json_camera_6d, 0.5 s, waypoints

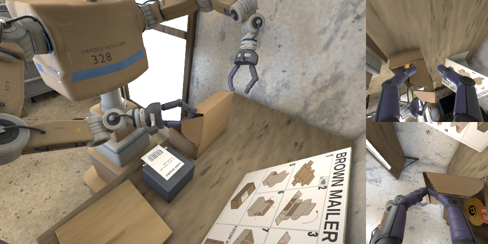R 30 -31 543, 99 -12 6, 6 82 58, 0, tips 0 -5 145, 0 8 146. L 228 -133 689, -15 97 19, 70 23 -67, 43, tips 0 30 146, 0 -30 146. Base. Camera 1357, 7 -75 -65
{"right": {"position": [0.030, -0.031, 0.543], "rotation": [0.120, 0.566, -0.816, 0.059, 0.816, 0.575], "gripper": 0.000, "thumb": [0.000, -0.005, 0.145], "index": [0.000, 0.008, 0.146]}, "left": {"position": [0.228, -0.133, 0.689], "rotation": [0.697, -0.033, 0.717, 0.702, 0.235, -0.672], "gripper": 0.043, "thumb": [0.000, 0.030, 0.146], "index": [0.000, -0.030, 0.146]}, "base": [0.000, 0.000, 0.000]}

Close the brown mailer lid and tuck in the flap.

{"right": {"position": [0.030, -0.033, 0.543], "rotation": [0.123, 0.626, -0.770, -0.020, 0.777, 0.629], "gripper": 0.000, "thumb": [0.000, -0.006, 0.145], "index": [0.000, 0.008, 0.147]}, "left": {"position": [0.212, -0.121, 0.672], "rotation": [0.710, 0.001, 0.704, 0.686, 0.223, -0.692], "gripper": 0.043, "thumb": [0.000, 0.030, 0.146], "index": [0.000, -0.030, 0.146]}, "base": [0.000, 0.000, 0.000]}
